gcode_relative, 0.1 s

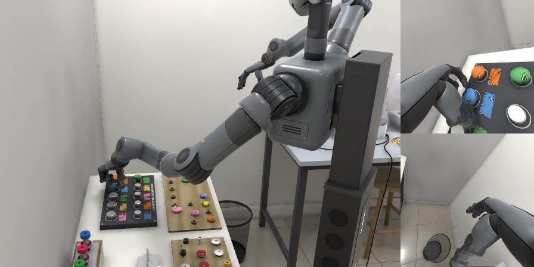R 445 -412 306, 0 0 -100, 100 0 0, 96, tips 17 -13 122, 29 106 123, 6 107 125, -18 107 121. L 691 239 30, 0 0 -100, -100 2 0, 22, tips 16 -20 107, 26 -73 108, 6 -44 68, -13 -41 61. Base. Camera -337 1243 818, 50 -78 -37, -84 -54 2

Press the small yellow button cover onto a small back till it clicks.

T2 G91 G1 X-8.9 Y-3.3 Z9.5 A0.0 B0.0 C0.0 S17.2
